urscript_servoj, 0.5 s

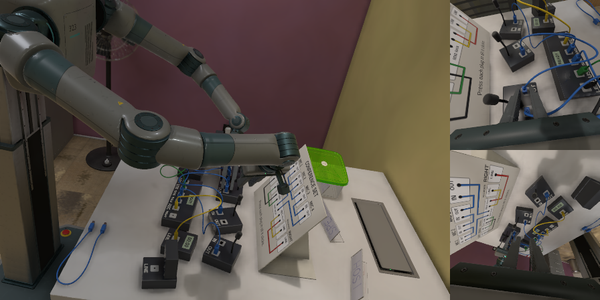R joints 76 27 -82 59 -66 83 91, 698 -130 285, -26 52 -81, -90 -45 0, 24. L joints 57 35 -87 71 105 -47 -70, 639 144 58, 1 -57 -82, -100 -2 0, 24. Torso joints 818. Base. Camera 665 -1091 949, -4 86 -51, 98 14 15
servoj([1.3302, 0.4787, -1.4259, 1.0238, -1.1494, 1.4571, 1.5839]) # right
rq_move(208) # right
servoj([0.9891, 0.6154, -1.5239, 1.2341, 1.8314, -0.8261, -1.2232]) # left
rq_move(208) # left
set_torso([0.818])
set_base([0.000, 0.000, 0.0000])

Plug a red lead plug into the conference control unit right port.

servoj([1.3313, 0.4812, -1.4256, 1.0291, -1.1495, 1.4564, 1.5872]) # right
servoj([1.0428, 0.6736, -1.5570, 1.3073, 1.8536, -0.8331, -1.1960]) # left
